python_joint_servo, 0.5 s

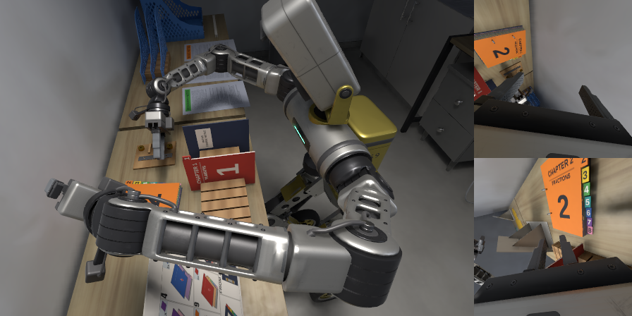R joints 97 52 -90 93 -48 53 41, 512 -104 142, 17 80 -58, -10 -57 -81, 27. L joints -43 140 52 72 -19 47 -105, 600 163 331, 53 -69 -49, 64 -6 77, 110. Torso joints 241. Base. Camera 382 503 728, -12 -67 -74, -97 23 -5
right.servo_j([1.691, 0.907, -1.579, 1.629, -0.841, 0.918, 0.711])
right.gripper.move(0.027)
left.servo_j([-0.747, 2.448, 0.915, 1.249, -0.339, 0.827, -1.827])
left.gripper.move(0.110)
torso.move(0.241)
base.move(0.000, 0.000, 0.000)

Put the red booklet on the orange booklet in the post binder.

right.servo_j([2.007, 0.772, -1.672, 1.741, -1.002, 1.193, 1.111])
right.gripper.move(0.024)
